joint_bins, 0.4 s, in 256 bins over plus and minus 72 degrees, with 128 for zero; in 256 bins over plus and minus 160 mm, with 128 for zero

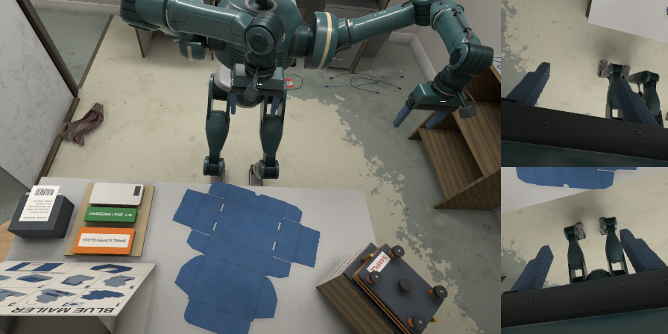R joints 131 14 -100 82 -51 97 -114, 416 -21 1165, 0 0 -100, 0 -100 0, 90. L joints -9 124 19 91 124 -94 11, 397 438 1134, 2 0 -100, 0 -100 0, 87. Torso joints 352. Base. Camera 908 -82 1687, -52 9 -85, 0 99 10

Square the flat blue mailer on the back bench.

128 128 128 128 128 128 128 74 153 103 108 155 106 134 137 67 128 128 128 128
